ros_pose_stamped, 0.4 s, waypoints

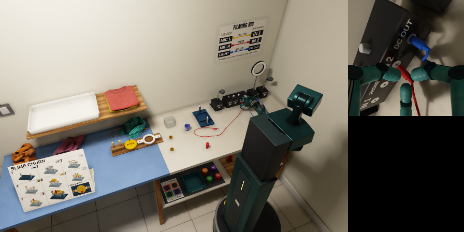R 298 699 843, 1 74 -67, -2 -67 -74, 18, tips 0 -17 137, 15 9 137, -15 9 137. Base. Camera -824 -594 2196, 26 69 -68, 93 -37 -2
pose: {position: {x: 0.2980, y: 0.6989, z: 0.8431}, orientation: {x: -0.913, y: 0.009, z: -0.002, w: 0.408}}
gripper: {position: 0.0183}
thumb: {thumb_x: 0.0000, thumb_y: -0.0171, thumb_z: 0.1367}
index: {index_x: 0.0150, index_y: 0.0087, index_z: 0.1369}
middle: {middle_x: -0.0155, middle_y: 0.0089, middle_z: 0.1366}
base: {forward: 0.0000, left: 0.0000, turn_left: 0.000}

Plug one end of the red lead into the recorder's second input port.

pose: {position: {x: 0.2980, y: 0.6990, z: 0.8369}, orientation: {x: -0.913, y: 0.009, z: -0.001, w: 0.408}}
gripper: {position: 0.0072}
thumb: {thumb_x: 0.0000, thumb_y: -0.0111, thumb_z: 0.1367}
index: {index_x: 0.0100, index_y: 0.0057, index_z: 0.1369}
middle: {middle_x: -0.0114, middle_y: 0.0059, middle_z: 0.1366}
